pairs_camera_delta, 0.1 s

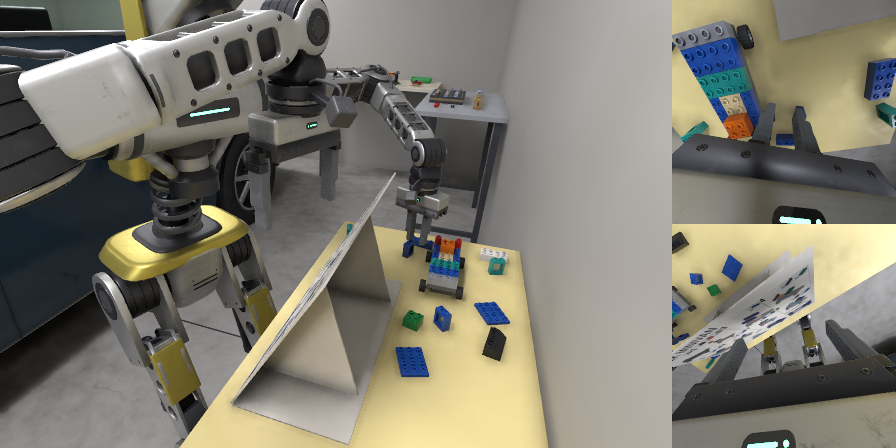R -49 -26 515, -3 89 45, -63 34 -70, 110. L 194 31 944, -3 89 45, -73 -33 60, 25. Base. Camera 532, 3 -89 -45

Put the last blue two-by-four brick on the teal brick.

R: position x=+0 y=+0 z=+0 | L: position x=+0 y=+0 z=+0 | base forward=-16 left=+0 turn_left=+2.0
